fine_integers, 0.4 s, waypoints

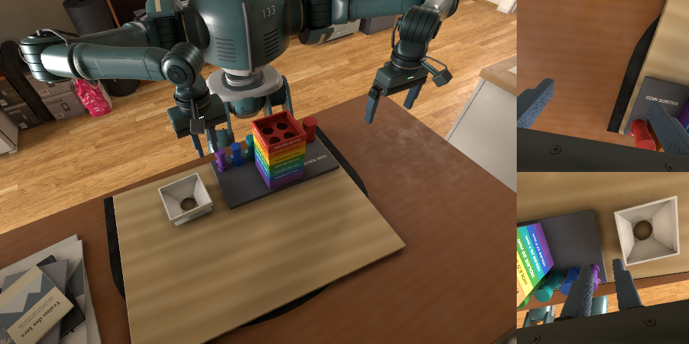R 420 -161 197, 4 1 -100, 25 -97 0, 24. L 404 299 196, 1 0 -100, 20 -98 0, 109. Base. Camera 913 -119 683, -63 9 -77, 21 98 -5
41978,-16086,19692,-31088,-3891,-707,2412,40409,29909,19555,-31227,-3075,-98,10943,0,0,0

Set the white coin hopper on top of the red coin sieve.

42497,-19492,11154,-31103,-4142,-3,1412,40418,29925,19581,-31228,-3081,-84,10942,-8,-6,-1
